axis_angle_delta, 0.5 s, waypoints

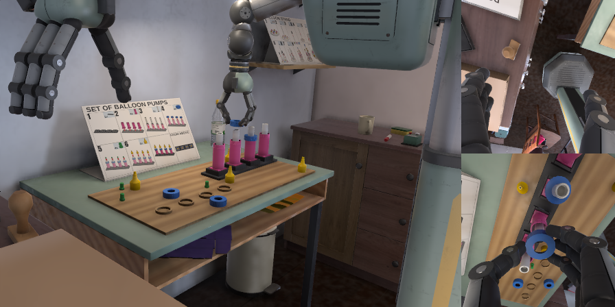R 483 -383 170, 0 1 -100, -96 -27 0, 36, tips 0 -25 145, 23 19 145, 0 29 147, -23 20 145. L 333 353 323, 0 0 -100, 0 -100 0, 126, tips 0 76 145, 23 -74 147, 0 -74 147, -23 -74 147. Base. Camera -74 724 398, 44 -86 -26, -88 -47 5

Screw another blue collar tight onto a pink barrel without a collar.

right position: 0.0 0.0 -0.4; rotation: -0.97 -0.16 -0.20 0.2; gripper: 2.2; thumb: 0.0 1.0 -0.3; index: 0.0 0.0 0.0; middle: 0.0 -1.5 -0.3; ring: 0.0 -0.2 -0.1
left position: 0.0 0.1 0.0; rotation: -0.68 0.72 -0.15 0.1
base: 0.0 0.0 0.0
